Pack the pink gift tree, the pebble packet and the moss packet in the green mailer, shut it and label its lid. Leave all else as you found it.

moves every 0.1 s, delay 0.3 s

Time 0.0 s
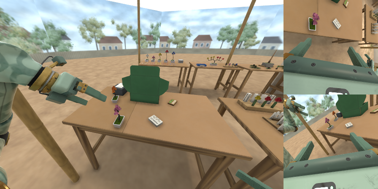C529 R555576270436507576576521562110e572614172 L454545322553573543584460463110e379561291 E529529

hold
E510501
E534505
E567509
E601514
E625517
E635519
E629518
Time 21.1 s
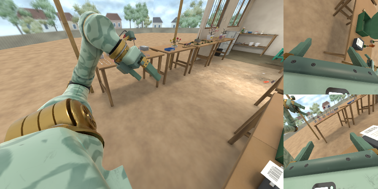C538 R567572250464507593592521534110e551610153 L488541333564573524568460438110e407557327 E548538

E354509
E375508
E403506
E437504
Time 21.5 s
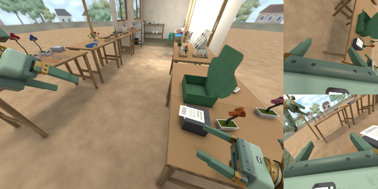C541 R535571289413507549549521584110e585609204 L422540303535573559592460495110e363556247 E508541

hold
hold
hold
hold
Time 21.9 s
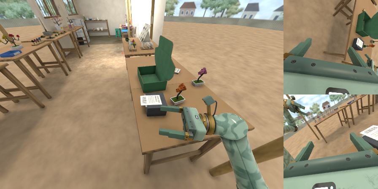C542 R512570299402507517518521596110e588609235 L401539273513573567588460526110e364556202 E489542

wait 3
B502496500
B508488500
B514477500
B518471500
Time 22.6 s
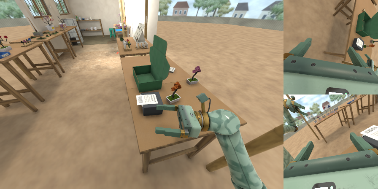C542 R511570299402507516517521596110e588609236 L400539272512573567588460527110e365556200 E488542

B518471500
B514478500
B507489500
hold
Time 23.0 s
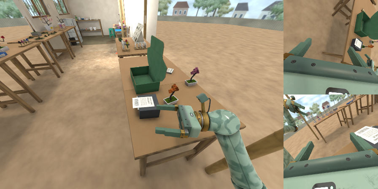C542 R511570299401507516517521596110e587609236 L400539272512573567588460527110e364556199 E488542

hold
hold
hold
hold
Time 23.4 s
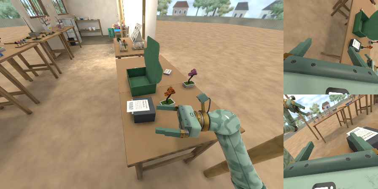C542 R511570299401507516517521596110e588609236 L400539272512573567588460527110e365556200 E488542

hold
R507502506500502499500
R515505514499505497500
R525509524498508495500
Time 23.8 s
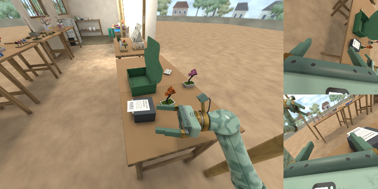C542 R511570299401507516517521596110e587609236 L400539272512573567588460527110e364556200 E488542

R533512532498511494500
R540514539498512493500e515492506
R543514541498513492500e515491509
R543514542498513492500e515491511
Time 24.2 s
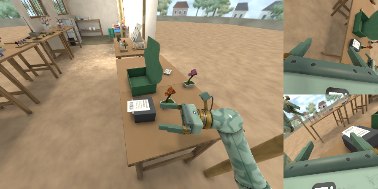C542 R521573308404514526528522593110e592606237 L400539272512573567588460527110e364556200 E488542

R543514544498513492500e514490514
R541514545498513492500
R541514546499514492500
R540514546499514492500
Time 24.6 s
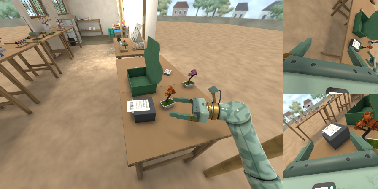C542 R536579324411523540544521587110e598603242 L400539272512573567588460527110e364556200 E488542

R541514547499514492500
R541513548499514493500e504491522
R539512547499515493500e500493523
R539512548499516493500e499492524
